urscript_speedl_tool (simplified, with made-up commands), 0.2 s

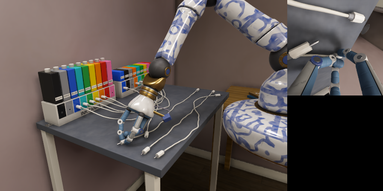R -65 341 601, -45 82 -36, -64 -58 -51, 11, tips 0 13 126, 12 7 147, -12 7 147. Base. Camera 352, -1 31 95, 100 4 0

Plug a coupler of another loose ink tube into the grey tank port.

speedl(in_tool([0.000, 0.000, 0.000, 0.00, 0.00, 0.00]), a=5)
rq_move(255)
set_thumb([0.000, 0.000, 0.005])
set_index([-0.014, -0.012, -0.003])
set_middle([0.016, -0.011, -0.004])
set_base([0.000, 0.000, 0.00])
